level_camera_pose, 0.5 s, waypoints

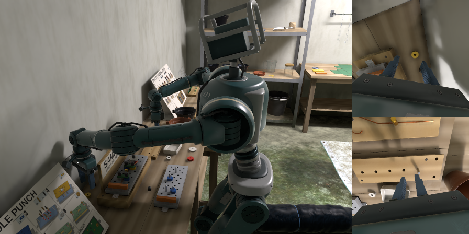R -120 706 1420, 1 100 0, 1 0 100, 24. L -378 699 947, 0 100 -1, -76 0 65, 57. Base. Camera 781, -1 40 92, 100 2 0
R470677605501600500501500600024 L406675487500600499424500565057 B500500500

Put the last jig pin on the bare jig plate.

R469677612502600501501499600024 L405675487
